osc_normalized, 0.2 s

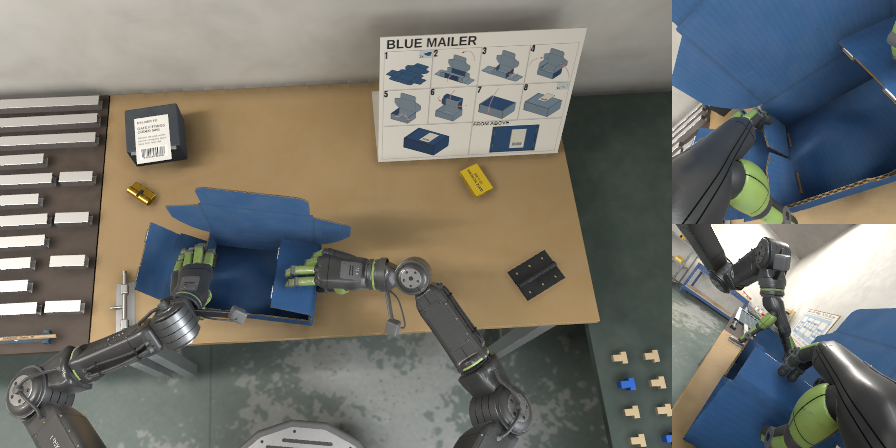R 489 2 90, 1 64 -77, 1 77 64, 61, tips 15 9 125, 24 84 125, 6 85 126, -10 40 66, -21 39 60. L 460 198 72, 0 -1 -100, -99 -12 0, 96, tips -1 -1 123, 21 -130 107, 3 -134 106, -13 -131 104, -31 -125 83. Base. Camera 176 -85 1290, 35 3 -94, 8 -100 0

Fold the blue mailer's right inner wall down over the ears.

[-0.003, 0.028, -0.059, -0.215, 0.006, -0.022, -0.11, 0.000, 0.000, 0.000, 0.000, -0.006, -0.006, 0.000, 0.000, 0.000, 0.000, 0.000, 0.000, 0.000, 0.000, 0.000, 0.000, 0.000, 0.000, 0.000, 0.000, 0.000, -1.00, 0.000, 0.000, 0.000, 0.000, 0.000, 0.000, 0.000, 0.000, 0.000, 0.000, 0.000, 0.000, 0.000, 0.000, 0.000, 0.000, 0.000, 0.000]
